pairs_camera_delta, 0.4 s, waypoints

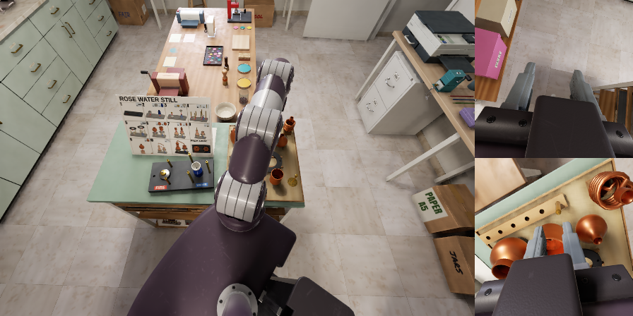R 170 -210 969, 2 42 91, 95 26 -15, 26. L -563 453 468, -70 36 62, -1 -87 50, 52. Base. Head -55 60. Camera 877, 0 -50 -87

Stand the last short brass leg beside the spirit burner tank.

R: position x=+12 y=-7 z=+6 rotation rx=+0.8 ry=+1.0 rz=+0.9 | L: position x=+0 y=+1 z=+0 rotation rx=+0.0 ry=+0.0 rz=-0.1 | base forward=+0 left=+0 turn_left=+0.0
